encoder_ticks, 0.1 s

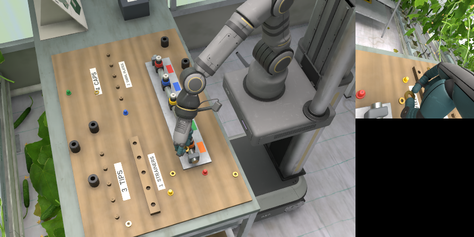R joints -11 6 9 119 39 30 -53, 425 209 113, -9 6 -99, 71 70 -2, 6, tips 15 25 91, 15 49 92, 6 37 54. Torso joints 511. Base. Camera 626 767 1135, -17 -54 -82, -95 30 0
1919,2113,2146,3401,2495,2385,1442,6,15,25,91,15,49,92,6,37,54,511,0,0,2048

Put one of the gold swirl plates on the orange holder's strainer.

1965,2037,2122,3489,2557,2432,1346,0,16,32,88,16,43,89,6,37,53,511,0,0,2048
